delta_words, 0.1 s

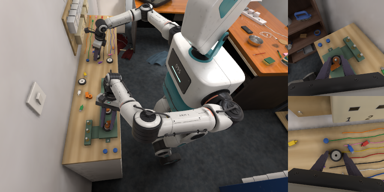R -271 781 884, -26 97 3, 13 0 99, 62. L -115 748 322, -13 87 -48, -97 0 25, 37. Base. Camera 1617, 9 82 57, 99 -10 0

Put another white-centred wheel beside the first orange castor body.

R right 0 close 40 L right 0 tipaway 0 B500500500
